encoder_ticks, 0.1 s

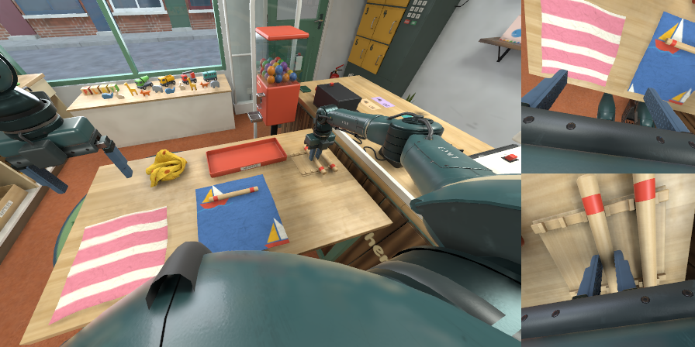R joints 71 44 -88 44 -92 72 4, 561 -451 831, 0 -1 -100, -6 -100 1, 19. L joints 102 50 -90 106 100 -97 57, 439 216 1087, 0 0 -100, 0 -100 0, 110. Torso joints 435. Base. Head -20 48. Camera 103 -27 1361, 63 -23 -74, -34 -94 0
2853,2544,1045,2544,1001,2865,2091,19,3211,2617,1027,3256,3189,945,2694,110,435,0,0,2048,1820,2595

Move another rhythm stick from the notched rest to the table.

2857,2548,1045,2551,1000,2869,2095,13,3211,2617,1027,3256,3189,945,2694,110,435,0,0,2048,1819,2595
